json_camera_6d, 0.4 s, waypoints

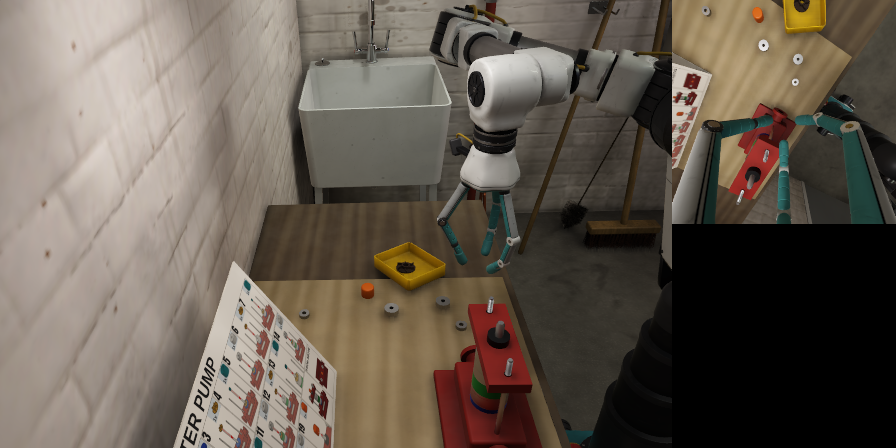R 236 56 876, 5 83 55, 100 -2 -6, 39, tips 0 -26 199, 22 13 199, -23 13 199. Camera 788, -5 -83 -56
{"arm": {"position": [0.236, 0.056, 0.876], "rotation": [0.035, -0.553, 0.832, 0.998, -0.023, -0.058], "gripper": 0.039, "thumb": [0.000, -0.026, 0.199], "index": [0.022, 0.013, 0.199], "middle": [-0.023, 0.013, 0.199]}}

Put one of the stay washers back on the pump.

{"arm": {"position": [0.246, 0.146, 1.023], "rotation": [0.035, -0.558, 0.829, 0.998, -0.025, -0.058], "gripper": 0.039, "thumb": [0.000, -0.026, 0.199], "index": [0.022, 0.013, 0.199], "middle": [-0.023, 0.013, 0.199]}}
